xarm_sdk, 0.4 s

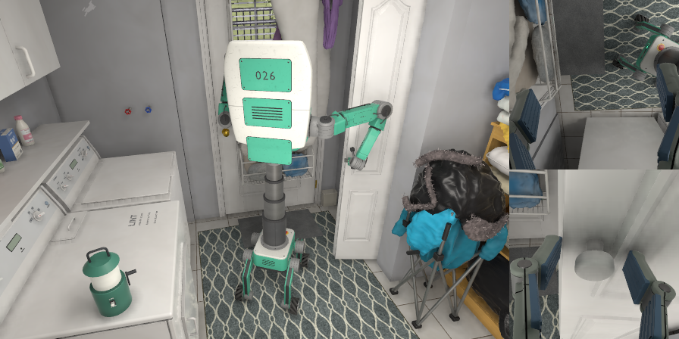R 332 -452 4, 91 17 -38, 18 -98 -1, 58. L 460 61 336, 13 -17 -98, -80 -61 0, 99. Base. Camera -1676 -437 998, 83 28 -48, 30 -95 -4
right.set_servo_cartesian([331.9, -451.7, 4.4, -177.7, -67.8, 8.3])
right.set_gripper_position(427)
left.set_servo_cartesian([460.5, 60.8, 336.2, 179.9, -12.2, -52.6])
left.set_gripper_position(722)
base.move(0.0, 0.0, 0.0)

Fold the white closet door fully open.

right.set_servo_cartesian([310.3, -466.2, 4.8, -178.9, -67.8, 9.4])
right.set_gripper_position(448)
left.set_servo_cartesian([460.7, 60.9, 336.2, 179.9, -12.2, -52.6])
left.set_gripper_position(718)
base.move(-0.1, -0.3, 0.0)
